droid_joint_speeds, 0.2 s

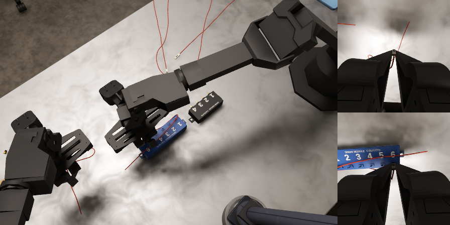R joints 64 46 53 1 82 70, 298 28 44, -2 0 -100, 12 99 0, 5. L joints 42 11 102 2 68 36, 344 203 89, -3 -1 -100, 11 99 -1, 5. Camera 57 194 799, 29 -32 -90, -73 -68 0

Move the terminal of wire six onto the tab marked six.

[0.00, 0.00, -0.06, 0.00, 0.05, 0.00, 0.69, 0.00, 0.00, 0.00, 0.00, 0.00, 0.00, 1.00]
